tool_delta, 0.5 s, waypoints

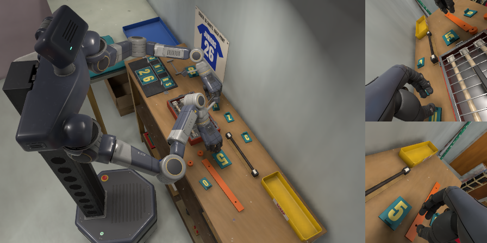R 132 1125 709, 0 100 0, 64 0 -77, 16, tips 15 31 124, 24 62 125, 7 62 126, -10 40 66, -21 39 60. L 144 1152 1000, 9 99 -8, -60 12 79, 16, tips 15 -31 124, 24 -62 126, 7 -62 125, -10 -41 66, -22 -39 60. Base. Camera 1243, 0 80 60, 100 0 0

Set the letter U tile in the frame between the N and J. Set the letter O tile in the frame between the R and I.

R411586551500500505499t500500500i500500500m500501500r500500500l500500500 L472489542490491556501t500500500m500500500r500500500l500500499 B500500500
